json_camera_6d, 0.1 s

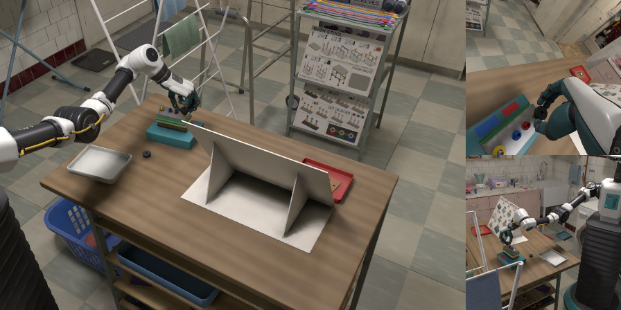R -162 -158 1511, 0 76 65, 100 -4 4, 26, tips 13 26 124, 24 66 125, 6 67 124, -10 40 58, -22 40 53. Base. Camera 993, -1 -76 -65
{"arm": {"position": [-0.162, -0.158, 1.511], "rotation": [-0.056, -0.650, 0.758, 0.998, -0.037, 0.041], "gripper": 0.026, "thumb": [0.013, 0.026, 0.124], "index": [0.024, 0.066, 0.125], "middle": [0.006, 0.067, 0.124], "ring": [-0.010, 0.040, 0.058], "little": [-0.022, 0.040, 0.053]}, "base": [0.000, 0.000, 0.000]}

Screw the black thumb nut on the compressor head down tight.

{"arm": {"position": [-0.162, -0.159, 1.510], "rotation": [-0.304, -0.618, 0.725, 0.953, -0.198, 0.231], "gripper": 0.029, "thumb": [0.014, 0.024, 0.124], "index": [0.024, 0.069, 0.125], "middle": [0.006, 0.069, 0.124], "ring": [-0.010, 0.040, 0.060], "little": [-0.021, 0.040, 0.055]}, "base": [0.000, 0.000, 0.000]}
